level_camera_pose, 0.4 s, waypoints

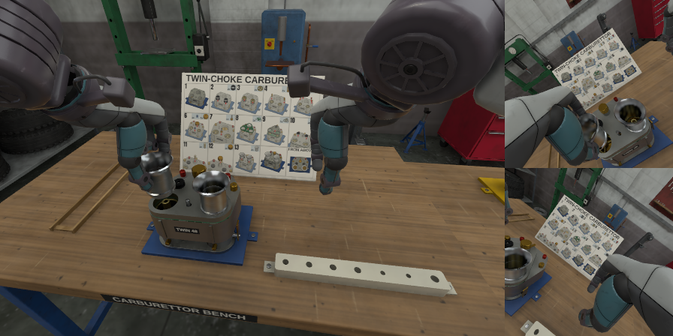R 116 241 318, 0 100 1, 2 -1 100, 23, tips 22 28 153, 23 89 155, 8 54 93. L -178 247 338, 0 100 3, -15 3 -99, 26, tips 21 -26 153, 22 -88 154, 9 -55 79. Camera 1284, -1 59 81, 100 1 0
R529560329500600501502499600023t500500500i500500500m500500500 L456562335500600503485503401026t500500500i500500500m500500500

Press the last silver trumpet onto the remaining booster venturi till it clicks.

R529560330500600501503499600023t500499500i499499500m500499499 L455565335500600503484503401010t503466491i505533490
